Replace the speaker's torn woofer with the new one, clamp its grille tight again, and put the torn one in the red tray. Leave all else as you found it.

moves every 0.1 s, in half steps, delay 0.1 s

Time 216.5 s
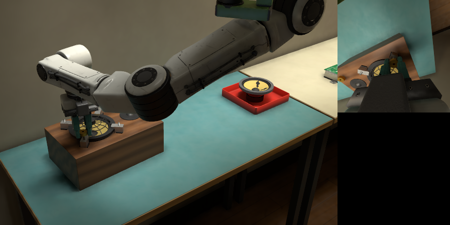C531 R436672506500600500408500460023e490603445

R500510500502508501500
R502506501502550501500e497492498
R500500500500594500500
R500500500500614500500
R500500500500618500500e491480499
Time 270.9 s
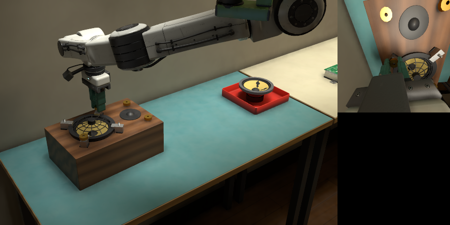C531 R441674550500600500548500412023e478591480

R500500500502614501500e498494499
R500500500502616501500
R500500500502616501500
R500500500500608500510e500498500
R500500500500572500509
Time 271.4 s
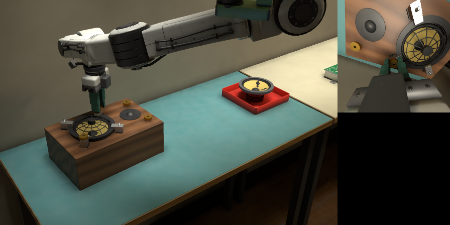C531 R441674549500600500448500414023e477590480

R500500500502532501500
hold
R500500500500502500500
hold
hold
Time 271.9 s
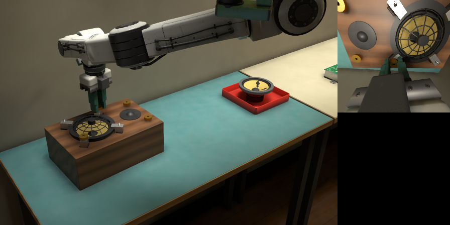C531 R441674549500600500436500423030e477590480

hold
hold
R500498500500452500500
R500498500500404500500e500500500
R500500500500384500500
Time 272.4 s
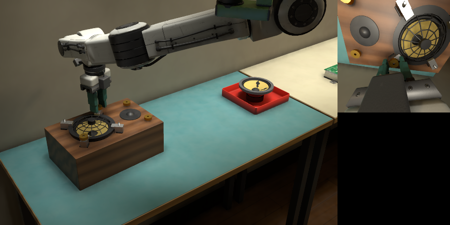C531 R441674549500600500466500406032e477590480

R500500500500382500500e501500498
R501500498500382500500
R501498498500382500500
R500500500500382500500e501504498
R502500501500382500500
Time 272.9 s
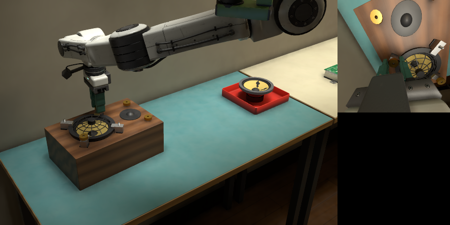C531 R441674549500600500567500426032e478591479

R502498501500382500500e500502500
R500498500500382500500
R498498499500382500500e500502500
R500500500500382500500
R500500500500382500500
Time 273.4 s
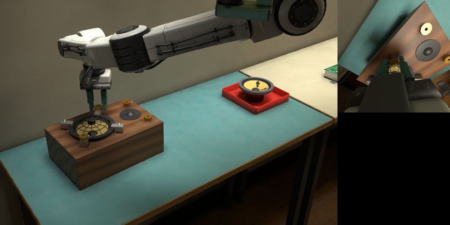C531 R441674549500600500597500525032e478592479

R502500501501382498500e502508501
R501500498500382500500
R501498498500382500500e500502500
R502500501500382500500
R500498503500390500484
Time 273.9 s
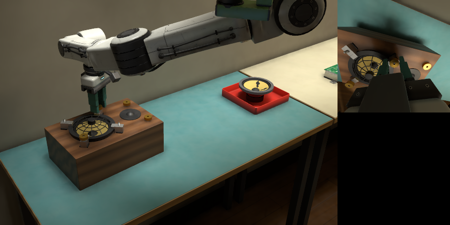C531 R441674549500600500523500597032e479594479

R502500501500426500500
R501498498500468500500
R500500500500492500500e498494499
R500500500500506500500
R500500500500544500500
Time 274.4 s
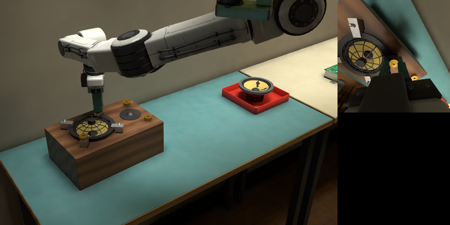C531 R441674549500600500491500600023e479595479

R500500500500584500500
R500500500500604500500e498494503
R500500500500606500490
R500500500500606500500e497488500
R500500500500608500500
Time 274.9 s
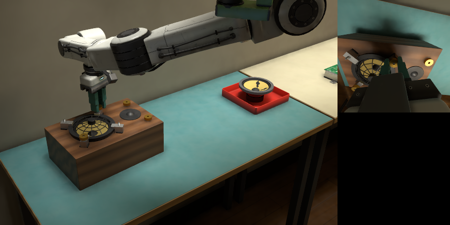C531 R441674549500600500571500570023e478593479

R500500500500608500500
R500500500500608500500
R500500500500608500500e499492502
R500500500500608500500
R500500500500608500500
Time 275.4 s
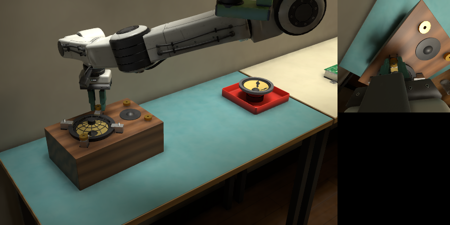C531 R441674549500600500598500479023e478592479

R500500500500608500500e498492499
R500500500500608500500
R500500500500608500500
R500500500500608500500e500496500
R500500500500604500500
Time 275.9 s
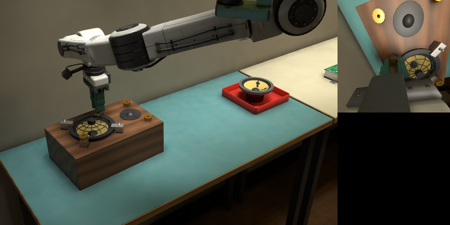C531 R441674549500600500536500407023e478591480

R500500500500586500500
R500500500500564500500
R501500498500538500500e498494499
hold
hold
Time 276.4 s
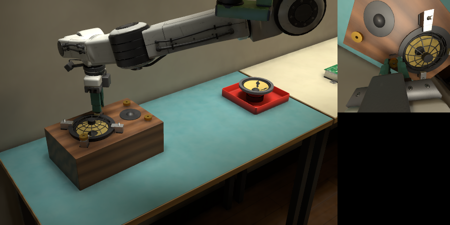C531 R441674549500600500488500401023e477590480

hold
R503498500500498500511
R503498500500496500500
R501498498500496500500
hold
hold
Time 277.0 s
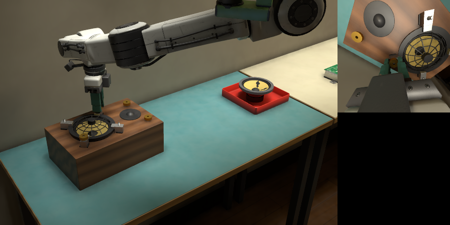C531 R441674549500600500490500401023e477590480

hold
hold
hold
R502482501
R504468501500492500500
R517464497500458500500
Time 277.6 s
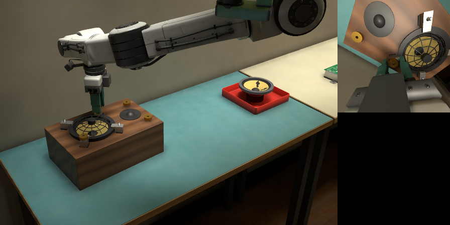C531 R441672549500600500491500400034e477588479

R536470494500420500500e497484473
R557480490500404500500e499486464
R574490487500404500500e502494460
R587498487500408497500e512532457
R598500485500408497500e527576453
